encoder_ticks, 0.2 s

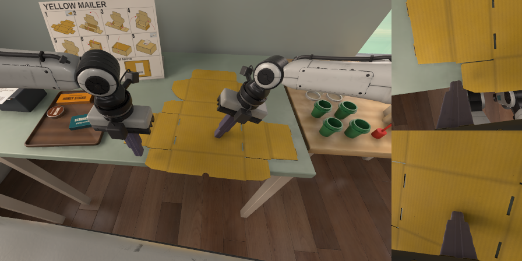R joints 91 24 -108 86 104 -55 52, 495 -14 16, 0 35 -94, 7 -93 -35, 0. L joints 99 53 -109 123 88 -78 73, 373 213 48, 0 0 -100, 7 -100 0, 0. Torso joints 301. Base. Head 8 53. Camera 143 11 483, 60 9 -79, 15 -99 0
3085,2315,823,3022,3235,1417,2643,0,3177,2652,811,3444,3054,1163,2878,0,301,0,0,2048,2145,2647

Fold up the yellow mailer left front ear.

3074,2307,822,3005,3244,1408,2630,1,3173,2650,810,3440,3053,1166,2877,1,301,0,0,2048,2144,2647
